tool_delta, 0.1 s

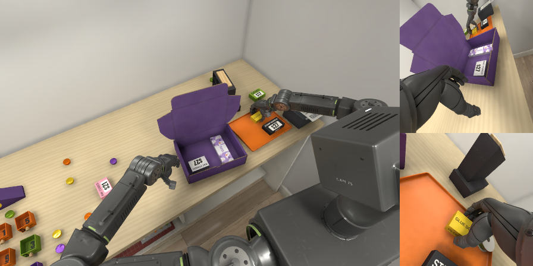R 268 845 763, 0 100 0, -60 0 80, 50, tips 13 8 105, 18 71 105, 3 70 105, -10 71 102, -23 73 92. L -112 732 391, 0 100 0, -38 0 -92, 60, tips 12 -3 105, 17 -75 105, 3 -75 105, -10 -76 102, -23 -77 91. Base. Camera 865, -1 79 62, 100 2 0

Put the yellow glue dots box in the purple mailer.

R500500502500500500499t500501500i500499500m500499500r500498500l500499500 L500500500500500500501t500501500i500500500m500500500r500500500l500501500 B500500500
